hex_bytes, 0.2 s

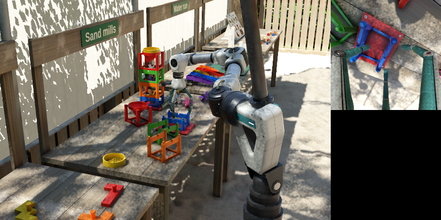R 73 825 2234, 1 100 0, 41 0 91, 108, tips 0 -61 200, 52 30 200, -52 30 200. Base. Camera 903, 0 34 94, 100 0 0

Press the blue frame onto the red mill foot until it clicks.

8207967668148139A161A800800800800800800800800800800800800
